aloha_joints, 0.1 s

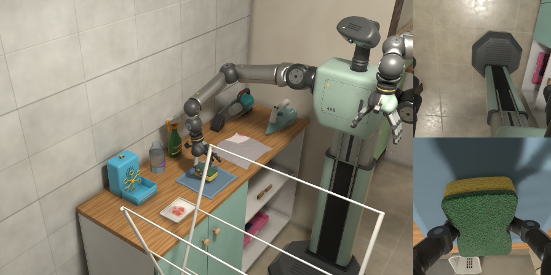R joints 20 82 -36 88 -73 10 -89, 393 -519 919, 1 30 -96, -100 1 -1, 44, tips 0 -31 145, 23 92 137, 0 30 147, -23 92 137. L joints 166 35 -123 121 -77 59 -105, 368 183 1365, 0 0 -100, 0 -100 0, 126, tips 0 76 145, 23 -74 147, 0 -74 147, -23 -74 147. Torso joints 841. Camera 1748 468 2097, -70 -50 -51, -59 81 1
[2.905, 0.605, -2.139, 2.108, -1.337, 1.032, -1.836, 1.00, 0.000, 0.076, 0.145, 0.023, -0.074, 0.147, 0.000, -0.074, 0.147, -0.023, -0.074, 0.147, 0.354, 1.428, -0.631, 1.532, -1.279, 0.174, -1.553, 0.35, 0.000, -0.031, 0.145, 0.023, 0.092, 0.137, 0.000, 0.030, 0.147, -0.023, 0.092, 0.137, 0.841]

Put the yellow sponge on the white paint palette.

[2.905, 0.605, -2.139, 2.107, -1.337, 1.032, -1.837, 1.00, 0.000, 0.076, 0.145, 0.023, -0.074, 0.147, 0.000, -0.074, 0.147, -0.023, -0.074, 0.147, 0.395, 1.455, -0.590, 1.576, -1.327, 0.187, -1.418, 0.24, 0.000, -0.029, 0.145, 0.023, 0.098, 0.133, 0.000, 0.025, 0.147, -0.023, 0.098, 0.133, 0.841]
